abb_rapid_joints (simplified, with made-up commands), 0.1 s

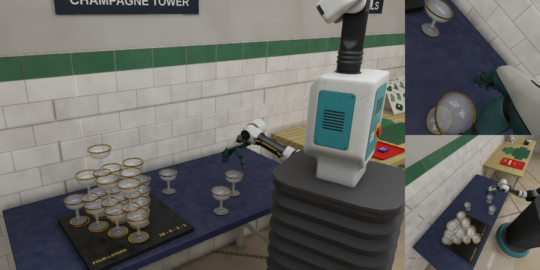R joints 13 8 97 5 -72 5, 511 -282 157, -1 0 -100, 100 -8 -1, 96, tips 15 -11 123, 21 103 125, 4 105 125, -12 106 122, -28 104 103. Torso joints 441. Base. Camera -253 1005 825, 56 -76 -33, -81 -59 0
MoveAbsJ [12.5,7.7,96.6,4.5,-72.4,5.2], v10, fine, tool0;
g_MoveTo 96.0;
Set_thumb [14.8,-10.7,123.5];
Set_index [21.1,102.9,125.2];
Set_middle [3.6,104.8,125.4];
Set_ring [-12.4,105.7,121.7];
Set_little [-28.1,103.6,102.7];
Set_torso [440.5];
Set_base [0.0,0.0,0.0];

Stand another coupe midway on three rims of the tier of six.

MoveAbsJ [11.9,7.1,94.6,4.0,-69.6,5.0], v80, fine, tool0;
Set_thumb [14.7,-10.9,124.0];
Set_index [21.3,105.0,125.0];
Set_middle [3.6,104.6,125.4];
Set_little [-28.5,103.3,102.8];
Set_base [-0.1,0.0,0.0];
